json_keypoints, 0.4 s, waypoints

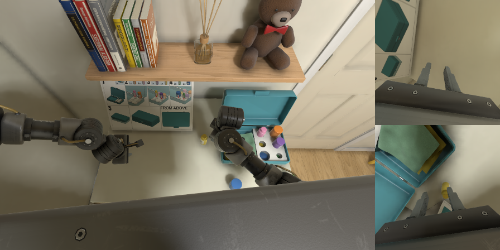R 450 -170 923, 19 3 -98, -76 64 -13, 46. L 435 221 886, 37 -4 -93, -93 7 -37, 32. Base. Head -6 60. Camera 116 -7 1619, 49 -5 -87, -10 -99 0
{"right": {"points": [426.6, -173.8, 1040.2, 475.2, -191.1, 926.8, 424.7, -148.8, 918.2]}, "left": {"points": [390.9, 225.2, 997.5, 410.9, 222.6, 876.4, 459.4, 219.1, 895.7]}, "base": [0.0, 0.0, 0.000], "head": [-0.101, 1.052]}

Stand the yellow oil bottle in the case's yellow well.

{"right": {"points": [471.7, -124.4, 1024.4, 499.1, -144.0, 904.5, 446.5, -103.5, 904.2]}, "left": {"points": [391.4, 225.7, 997.2, 411.3, 222.9, 876.1, 459.8, 219.5, 895.4]}, "base": [0.1, 0.0, 0.000]}
